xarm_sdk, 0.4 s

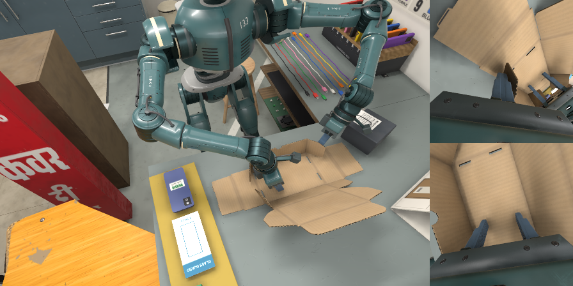R 525 5 17, 6 37 -93, 99 -15 0, 60. L 477 193 32, 13 -49 -86, 45 -74 49, 0. Base. Camera 801 -260 724, -57 15 -81, 34 94 -7
right.set_servo_cartesian([525.1, 5.5, 17.4, 179.9, -21.8, 81.2])
right.set_gripper_position(464)
left.set_servo_cartesian([476.7, 193.0, 32.5, 150.3, 7.1, 27.3])
left.set_gripper_position(0)
base.move(0.0, 0.0, 0.0)

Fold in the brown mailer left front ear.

right.set_servo_cartesian([525.7, 4.4, 4.5, 180.1, -20.9, 80.6])
right.set_gripper_position(465)
left.set_servo_cartesian([489.8, 142.2, 37.5, 142.3, 12.2, 24.8])
left.set_gripper_position(28)
base.move(0.1, 0.1, 0.0)
